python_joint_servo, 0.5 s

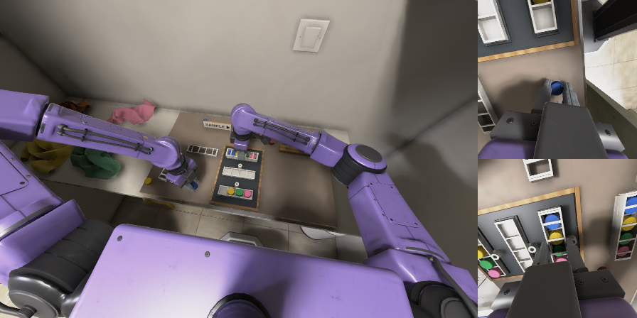R joints 76 8 94 79 -70 -109 18, 489 52 57, 0 0 -100, 100 -4 0, 35. L joints 145 45 10 138 -63 -41 -46, 322 220 44, -7 -18 -98, -93 36 0, 26. Torso joints 778. Base. Head 9 59. Camera 117 10 628, 51 8 -86, 15 -99 0
right.servo_j([1.323, 0.131, 1.646, 1.381, -1.214, -1.900, 0.320])
right.gripper.move(0.035)
left.servo_j([2.526, 0.792, 0.172, 2.408, -1.098, -0.717, -0.803])
left.gripper.move(0.026)
torso.move(0.778)
base.move(0.000, 0.000, 0.000)
head.move(0.151, 1.030)

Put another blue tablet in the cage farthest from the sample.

right.servo_j([1.302, 0.121, 1.632, 1.350, -1.241, -1.869, 0.290])
right.gripper.move(0.029)
left.servo_j([2.554, 0.657, 0.339, 2.400, -0.902, -0.723, -0.636])
left.gripper.move(0.023)
head.move(0.152, 1.029)
